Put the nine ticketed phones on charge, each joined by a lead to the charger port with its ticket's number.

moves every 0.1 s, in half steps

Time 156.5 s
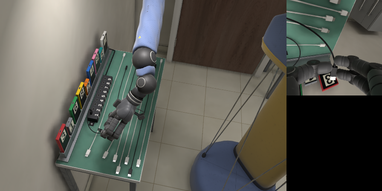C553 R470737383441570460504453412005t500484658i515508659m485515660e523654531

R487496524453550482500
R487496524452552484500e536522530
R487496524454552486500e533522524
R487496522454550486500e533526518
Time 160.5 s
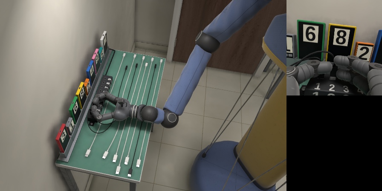C553 R450755430402503518518495598005t500484658i515508659m485515660e586718502

hold
hold
R498498498e505502495
R496500501e513506490
R498502500e517508490
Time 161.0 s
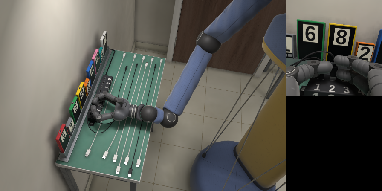C553 R450756430402503518518495598005t500484658i515508659m485515660e587719501

R502502500e517508492
R502504500
R502504500
R502504500
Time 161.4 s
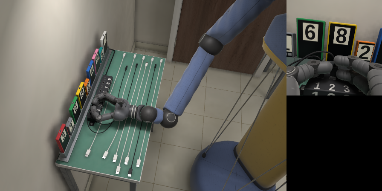C553 R449756430402503518518495598005t500484658i515508659m485515660e590720500

hold
hold
hold
Rt500508496i500494497m500492496
Rt500511494i500491495m500489495
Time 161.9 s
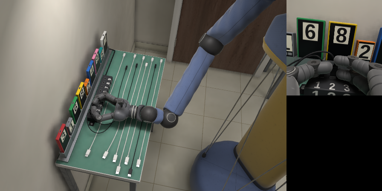C553 R450757430402503518518495598004t500485657i515508659m485515660e590720500

R500504500500500498500
R502508500499498496500t500511494
R502510500m500488495
R500512500501498496500t500512494
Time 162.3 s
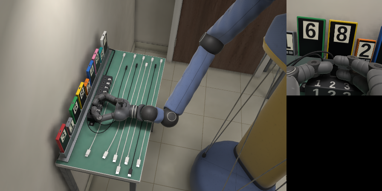C553 R450757429401504517516496599004t500485658i515508659m485515660e590720501

R500514500501496496500m500488494
R500514502501496496500
R498516502501498496500
R500518502501498496500
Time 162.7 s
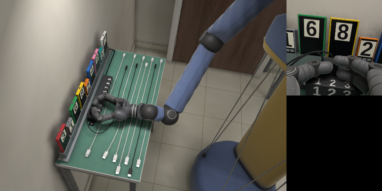C553 R450758429401507514514495599004t500486658i515508659m485516661e590719503

hold
hold
hold
R500510500
R500504500
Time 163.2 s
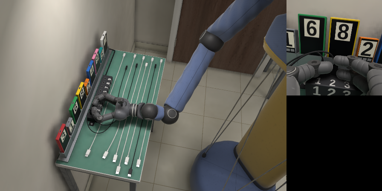C553 R450758429401508513513495599004t500486658i515508659m485516661e590719504

R500498500
R500492502
hold
hold
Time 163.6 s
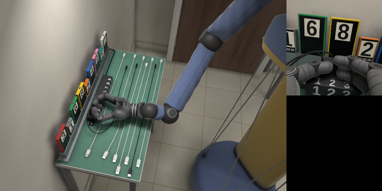C553 R450758429401509513513495599004t500485658i515508659m485515661e591719505

R500498500
R502504498
R502500498
R502498498i500491495
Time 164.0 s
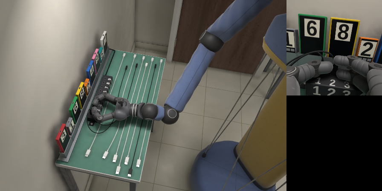C553 R450758429401508513513495599004t500486658i515508659m485516661e591719504

Rt500507495i500496497m500491495
Rt500500499i500505500m500498498
R502496500t500494501i500511501m500503499
Rt500493501i500511501m500504499
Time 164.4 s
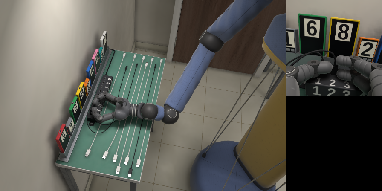C553 R450758429401508513513495599010t500484658i515515660m485517660e591719504

Rt500493502
Rt500494501i500503500
Rt500495502
hold
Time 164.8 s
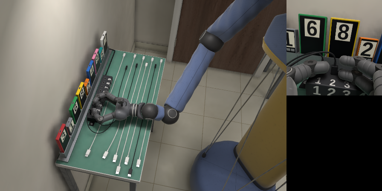C553 R450758429401508513513495599019t500478658i515520660m485520660e591719504

hold
hold
R510494497e497498504
R518492496t500499502
R524490495t500501500
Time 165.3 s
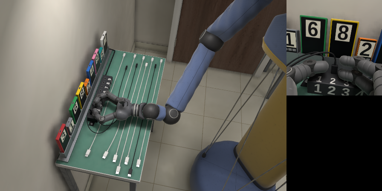C553 R452758429401508513513494599021t500477660i515520660m485520660e591719505

R529486494500498498500t500502499
R542466495496484486500t500502499
R552446497493470475500e533458625
R552438495500462470500e523442642
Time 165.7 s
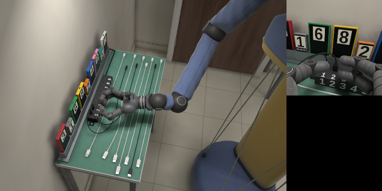C553 R461751427402521500499497600019t500479659i515520660m485520660e596715518

R542442484513460474500e489430629
R520454471534458483500e449426604
R501468462551456491500e429430574
R490474457562456498500e420436553
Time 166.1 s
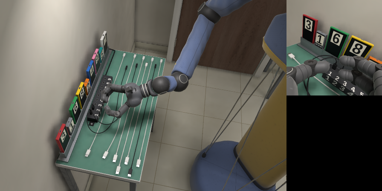C553 R465744422407533482474477594019t500479659i515520660m485520660e590703537

R486472457563456500500e417436543
R489472459562456498500e416436537
R491472459562456498500e415434529
R488472457562456498500e414436519
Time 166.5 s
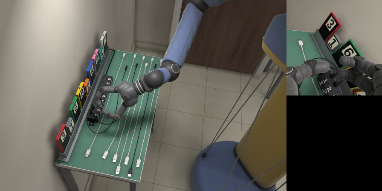C553 R462739412416546472447438558019t500479659i515520660m485520660e574692543

R488472455562456498500e417440511
R493476461561456502500e422444508
R500482466559452504500
R509490473554450509500
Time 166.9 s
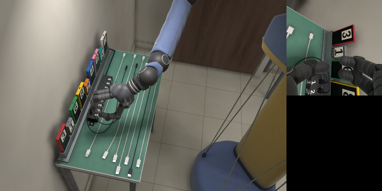C553 R460735405424557469438422508019t500479659i515520660m485520660e558681544

R514492480550448514500
R520498481550444516500
R516498484548444516500
R516498482548446516500
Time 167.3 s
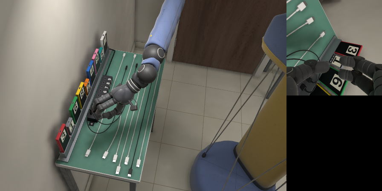C553 R463736401430561462454421458019t500479659i515520660m485520660e550672546

R518500482548446516500e458454502
R518498482548446516500e457456498
R518498484548446516500e459460493
R518498482548446516500
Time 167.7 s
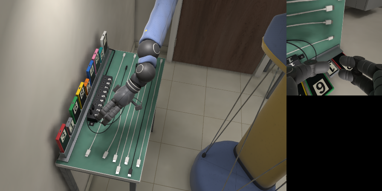C553 R467736397438567459486440421019t500479659i515520660m485520660e542664546

R518498482549446518500
R516498484547446522500
R516500484546446526500
R514498486544448528500
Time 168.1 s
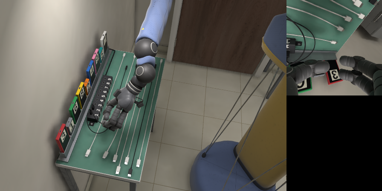C553 R470737394441570460528471408019t500479659i515520660m485520660e535660543

R514498486542448529500
R514498486542448529500e477476491
R514500486542448531500e477476491
R514498486542448531500
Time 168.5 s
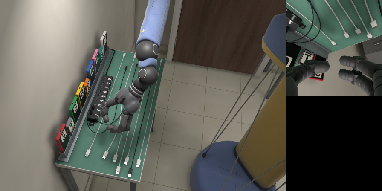C553 R472737392441570460563508422019t500479659i515520660m485520660e530656540

R515498488542448531500
R514498486542450527500
R512502484539454521500
R503510479533468504500e459480461
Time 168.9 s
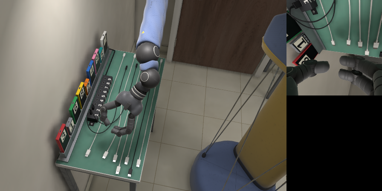C553 R474738389443572461580538455019t500479659i515520660m485520660e526652537

R495520480524486485500e444474439
R489522479521498475500e435470422
R487526479522502467500e437478405
R485530476527502462500e438490385
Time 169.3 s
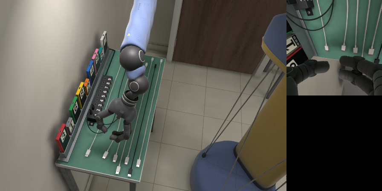C553 R472743385456584469587532462019t500479659i515520660m485520660e514648522

R484536472532502455500
R484538468534502453500e439488345
R484536468532502453500e443478342
R486530474529502462500e453470357
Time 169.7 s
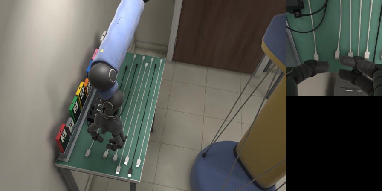C553 R468753379488599490594508467019t500479659i515520660m485520660e502646494

R491522481522502471500e466472383
R494510487516502482500e477472416
R499504492509502489500e487484445
R501500496e494494473
